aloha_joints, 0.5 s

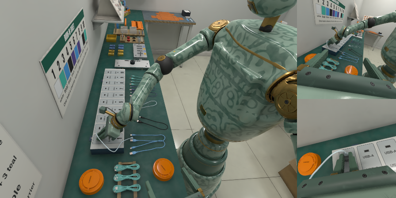R joints 69 -7 -93 45 46 -65 96, 636 30 71, 66 -2 -75, -5 -100 -2, 14. L joints 3 52 4 94 157 -92 123, 407 312 228, 22 -95 -20, -97 -23 -1, 110. Torso joints 382. Base. Camera 532 495 717, -17 -73 -66, -99 15 9
[0.047, 0.910, 0.074, 1.637, 2.738, -1.614, 2.151, 1.00, 1.197, -0.119, -1.623, 0.790, 0.799, -1.131, 1.678, 0.13, 0.382, 0.000, 0.000, 0.000]

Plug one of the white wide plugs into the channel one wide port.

[0.062, 0.909, 0.064, 1.626, 2.739, -1.618, 2.154, 1.00, 1.173, -0.162, -1.631, 0.680, 0.790, -1.051, 1.625, 0.00, 0.381, 0.000, 0.000, 0.000]
